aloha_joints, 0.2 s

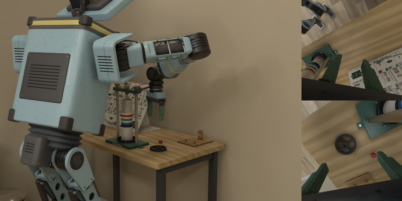R joints 122 47 -125 126 83 -64 107, 367 -217 166, 0 0 -100, 48 88 0, 103. L joints 110 50 -83 124 -85 96 -161, 389 203 308, 0 0 -100, 82 57 0, 42. Torso joints 471. Base. Camera -1302 -1255 570, 83 53 -16, 54 -84 0
[1.914, 0.873, -1.455, 2.158, -1.478, 1.680, -2.813, 0.38, 2.125, 0.825, -2.189, 2.204, 1.441, -1.120, 1.860, 0.94, 0.471, 0.000, 0.000, 0.000]

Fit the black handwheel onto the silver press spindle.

[1.914, 0.874, -1.455, 2.159, -1.482, 1.678, -2.813, 0.38, 1.974, 0.855, -2.186, 2.168, 1.292, -1.089, 1.868, 0.94, 0.471, 0.000, 0.000, 0.000]
